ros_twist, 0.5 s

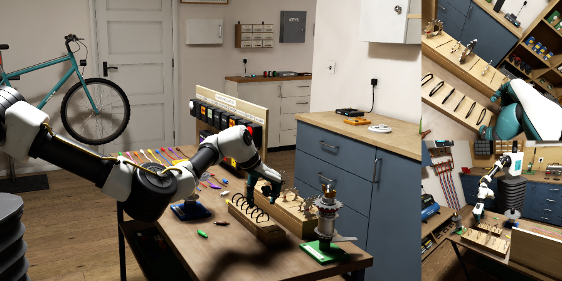R 448 -673 100, 5 5 -100, 58 -81 -1, 33, tips 15 14 125, 15 80 125, 6 43 74, -10 40 66, -21 39 59. Base. Camera -719 -766 581, 95 20 -25, 21 -98 1

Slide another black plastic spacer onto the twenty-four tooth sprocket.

twist: {linear: {x: -0.001, y: -0.005, z: -0.033}, angular: {x: 0.00, y: -0.02, z: -0.01}}
gripper: {position: 0.033}
thumb: {thumb_x: 0.000, thumb_y: 0.000, thumb_z: 0.000}
index: {index_x: 0.000, index_y: 0.000, index_z: 0.000}
middle: {middle_x: 0.000, middle_y: 0.000, middle_z: 0.000}
ring: {ring_x: 0.000, ring_y: 0.000, ring_z: 0.000}
little: {little_x: 0.000, little_y: 0.000, little_z: 0.000}
cmd_vel: {linear: {x: 0.000, y: 0.000}, angular: {z: 0.000}}
